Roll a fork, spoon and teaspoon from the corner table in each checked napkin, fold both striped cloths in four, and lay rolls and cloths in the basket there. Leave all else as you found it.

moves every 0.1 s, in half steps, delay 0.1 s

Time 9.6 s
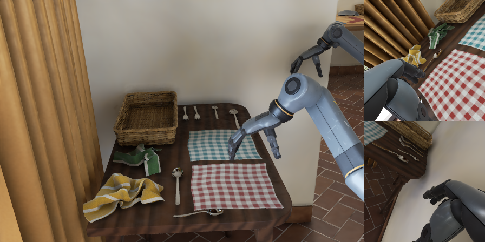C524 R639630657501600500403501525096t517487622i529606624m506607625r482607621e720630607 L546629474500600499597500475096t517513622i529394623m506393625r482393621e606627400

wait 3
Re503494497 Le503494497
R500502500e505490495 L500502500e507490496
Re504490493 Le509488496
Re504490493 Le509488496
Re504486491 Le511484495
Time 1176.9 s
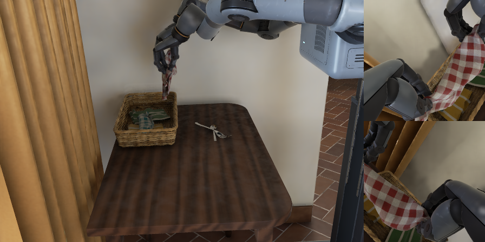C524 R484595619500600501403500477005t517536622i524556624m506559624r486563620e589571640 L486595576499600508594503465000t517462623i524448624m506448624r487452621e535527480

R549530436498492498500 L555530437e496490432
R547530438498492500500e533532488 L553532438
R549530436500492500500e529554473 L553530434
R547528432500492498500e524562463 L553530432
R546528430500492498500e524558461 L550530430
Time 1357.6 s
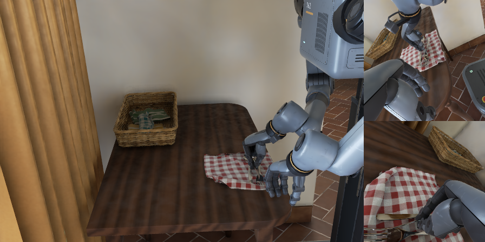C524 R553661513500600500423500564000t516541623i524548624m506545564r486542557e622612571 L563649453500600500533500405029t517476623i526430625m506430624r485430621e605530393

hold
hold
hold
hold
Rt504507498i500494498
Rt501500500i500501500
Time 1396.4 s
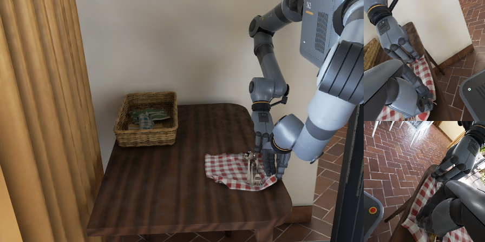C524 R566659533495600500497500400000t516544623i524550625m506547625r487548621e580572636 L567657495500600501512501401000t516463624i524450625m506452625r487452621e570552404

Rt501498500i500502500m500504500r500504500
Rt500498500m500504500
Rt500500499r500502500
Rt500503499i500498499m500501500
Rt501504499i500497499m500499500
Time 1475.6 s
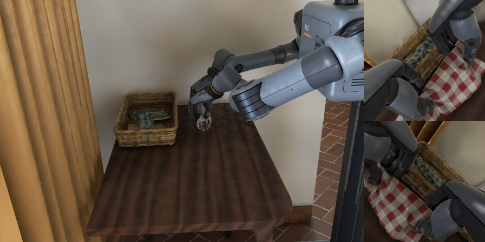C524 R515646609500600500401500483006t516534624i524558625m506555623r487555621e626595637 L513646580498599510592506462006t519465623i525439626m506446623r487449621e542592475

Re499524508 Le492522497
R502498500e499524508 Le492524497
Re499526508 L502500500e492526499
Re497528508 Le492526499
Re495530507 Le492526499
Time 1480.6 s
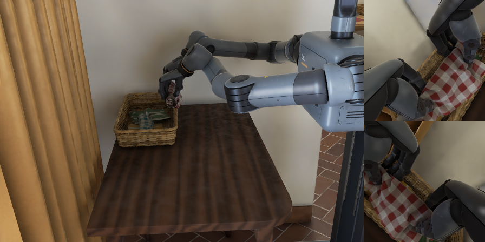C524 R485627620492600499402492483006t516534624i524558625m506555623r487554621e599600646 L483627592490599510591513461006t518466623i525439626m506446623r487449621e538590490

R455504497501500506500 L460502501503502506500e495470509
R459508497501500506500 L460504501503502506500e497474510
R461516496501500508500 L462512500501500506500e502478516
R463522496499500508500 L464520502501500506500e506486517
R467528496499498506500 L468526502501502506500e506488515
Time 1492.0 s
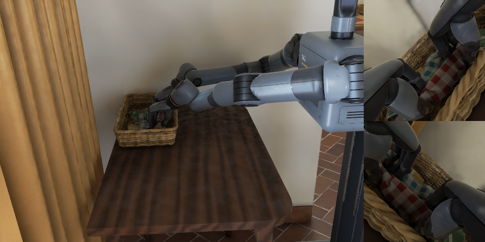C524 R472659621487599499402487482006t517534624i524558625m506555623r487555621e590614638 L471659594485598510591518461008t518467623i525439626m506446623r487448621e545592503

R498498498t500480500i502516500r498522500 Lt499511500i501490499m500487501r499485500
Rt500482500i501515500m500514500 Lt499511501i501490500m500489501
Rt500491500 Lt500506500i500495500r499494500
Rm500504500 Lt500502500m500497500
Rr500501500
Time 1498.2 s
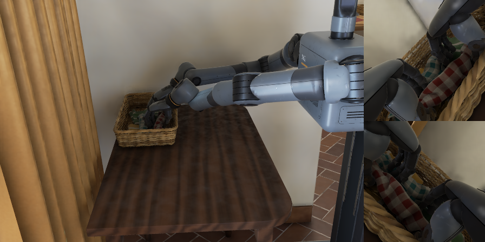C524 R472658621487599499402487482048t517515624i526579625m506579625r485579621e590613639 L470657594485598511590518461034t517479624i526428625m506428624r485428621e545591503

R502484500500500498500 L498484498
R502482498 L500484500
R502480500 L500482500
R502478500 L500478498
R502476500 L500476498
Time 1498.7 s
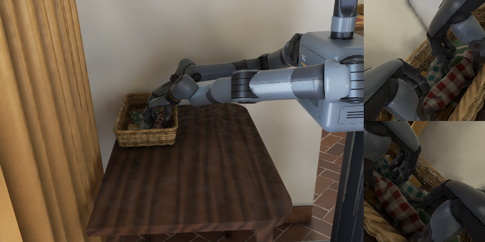C524 R472654621488599499402488482048t517515624i526579625m506579625r485579621e590611640 L470653593486598511590518461034t517479624i526428625m506428624r485428621e543589501

R502474500 L500474498
R502472500 L500472498
R502468500 L502468496
R502464502 L504466496
R504460502e501476510 L504462496
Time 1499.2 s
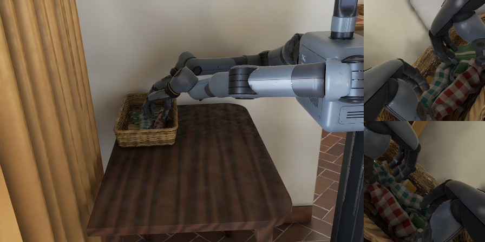C524 R473645621488599499402488482048t517515624i526579625m506579625r485579621e590608641 L470645593485598511590518461034t517479624i526428625m506428624r485428621e540583498

R504458502 L506458495
R502454502 L505454493
R502450502 L505452493
R502452502e500488504 L505452493e495466489
R502468502e498486504 L504470498
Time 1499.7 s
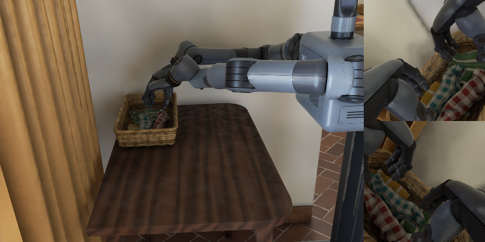C524 R474633622488599499402488482048t517515624i526579625m506579625r485579621e590602643 L472632591485598511590518461034t517479624i526428625m506428624r485428621e538576493

L502490500
hold
hold
L500500498
hold
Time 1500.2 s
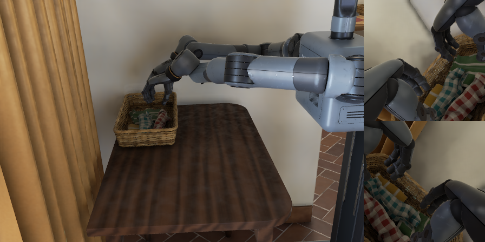C524 R474631622488599499402488482048t517515624i526579625m506579625r485579621e590601644 L472630591485598511590518461034t517479624i526428625m506428624r485428621e538574493

R506492499500500502500t500495500i500505500m500505500r500505500 L511492489t500505500i500495500m500494500r499494500
R516480496t500489500i501511500m500511500r499511500 L525482471t500511500i501489500m500489500r499489500
R524472495500502502500t500484500i501515500m500515500r499515500 L537474457t500515500i501485500m500485500r499487500
R527472493500502502500t500484500i501515500m500517500r498517500 L541472451t500517500i502483500m500483500r499484500
R527476493500502504500t500483498i501515499m500517500r499516500 L539478451500500500500t500517500i502484500m500483500r498482500
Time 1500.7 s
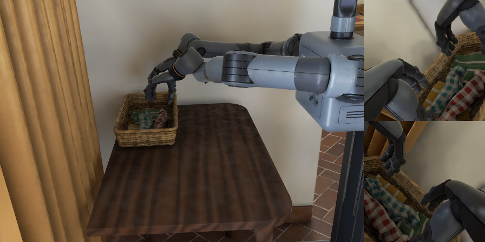C524 R476627622487599499402487483069t517505624i527590625m506589625r484590622e593599645 L477626586485598511590518461054t517489624i527417625m506418625r484418621e535571484

R526482495i501510499m500512500r499509500 L537488451498500500500t500517499i501487500m500483500r498483500e493478442
R526488495500502502500t500494498i501506498r499506499 L535496452498500500500t500513498i501491499m500487500r499487500e496480446
R527494493498502502500 L534498450498500500500i501494499
R529498491498500504500 L534500448498502500500i500495499
R529500491500500504500r500501500 L532502446
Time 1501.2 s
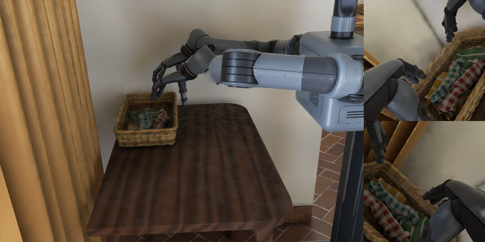C524 R484623620484599499403484485096t517488622i529603625m506607625r482606621e600599646 L486623572483598510590520461096t517512622i529397624m506394625r482394621e533566468

R529500491500502504500 L532502446498502500500
R531502490498502504500 L530502446496500500500e508486447
R531502488498502504500 L530502446496500500500
R531502488500502504500 L530500444
R531500488500502504500 L528502442498502500500
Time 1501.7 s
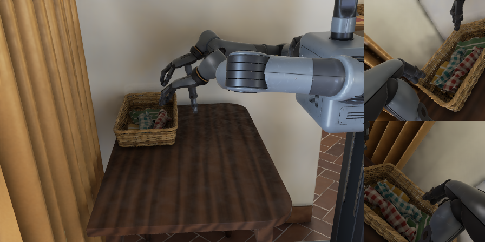C524 R492623617479598499403479486096t517487622i529602625m506607625r482607621e609603645 L495623557482598509589520459096t517512622i529395624m506393625r482393621e535564453

R531502486500500504500 L528502442498502500500
R530502484500500504500 L528502442498502500500e520488445
R532502484498502504500 L527502440
R533502486498502504500 L525500441496502500500
R532502484500502504500 L525504439
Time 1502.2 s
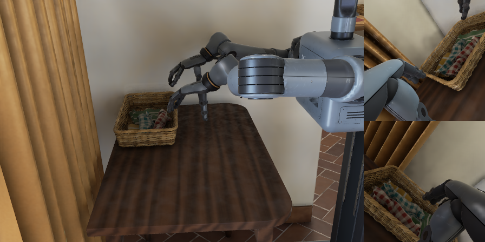C524 R500623614474597499404474487096t517487622i529602625m506607625r482607621e619608642 L503623541481598508588521458096t517512622i529395624m506393625r482393621e540563437

R532502482500502504500 L523504437498500502500
R534504482498500504500 L523502437498500502500
R533498510502508504500e553462502 L518502448e535492454
R527490541507516505500e560372527 L512502466
R514492520504508504500e536318534 L508502479
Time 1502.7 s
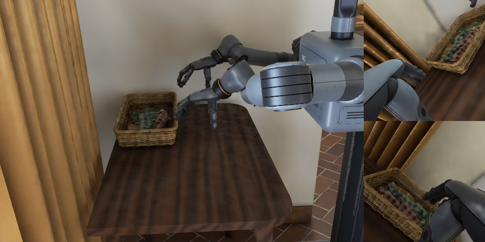C524 R510623613470595502405470492096t517487622i529602625m506607625r482607621e633599642 L509624524479598506588522457096t517512622i529395624m506393625r482393621e550562421

R504508463496490498500 L504502483498502500500
R502516447494486497500e483386510 L502502482
R505510473e490412503 L504502479
R509506487498498500500e500470498 L506500481
R508500499e504496496 L506498485
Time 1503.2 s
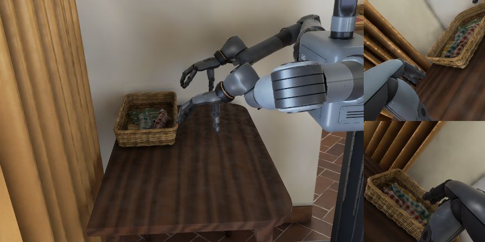C524 R512624607470595499405470489096t517487622i529602625m506607625r482607621e633574645 L510624518479598506587521456096t517512622i529395624m506393625r482393621e554562416

hold
hold
hold
R500500500
hold
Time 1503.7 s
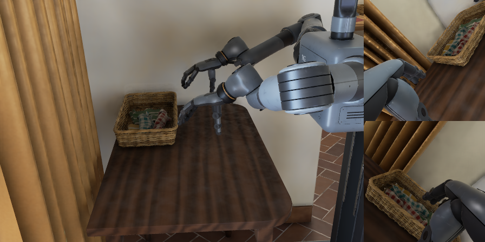C524 R512624607469595499406469489096t517487622i529602625m506607625r482607621e633573645 L511624517479598505587521456096t517512622i529395624m506393625r482393621e555562415

hold
hold
hold
hold
hold
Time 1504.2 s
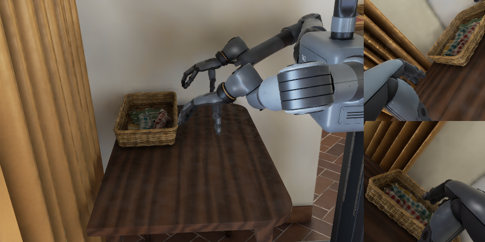C524 R513624607469595499406469489096t517487622i529602625m506607625r482607621e633573645 L511624517479598505587521456096t517512622i529395624m506393625r482393621e555562415

hold
hold
hold
hold
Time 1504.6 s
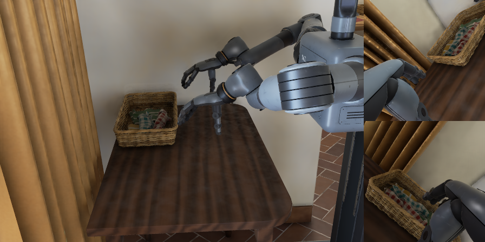C524 R513624607469595499406469489096t517487622i529602625m506607625r482607621e633573645 L511624517479598505587521456096t517512622i529395624m506393625r482393621e555562415

hold
hold
hold
hold
hold
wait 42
done
